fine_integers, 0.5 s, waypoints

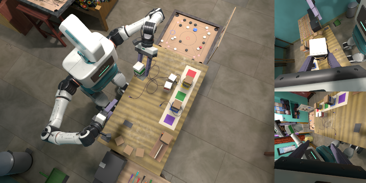R 386 -153 368, -21 78 -59, 0 -61 -79, 96. L 392 119 405, 24 -56 -79, -96 -1 -29, 52. Base. Camera 719 -214 1416, -26 20 -95, 77 64 -7
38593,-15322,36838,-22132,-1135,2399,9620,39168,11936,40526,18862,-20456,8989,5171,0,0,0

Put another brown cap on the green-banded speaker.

41165,-20879,28978,-23027,-4850,-433,9620,39574,12320,38969,19353,-21004,8530,4165,-4,5,0
